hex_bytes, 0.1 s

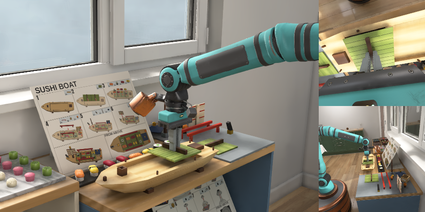R 60 513 1451, 1 100 0, -70 1 -72, 9. Camera 596, 1 25 97, 100 -2 0

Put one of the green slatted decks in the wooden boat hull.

800800800800800800F1F
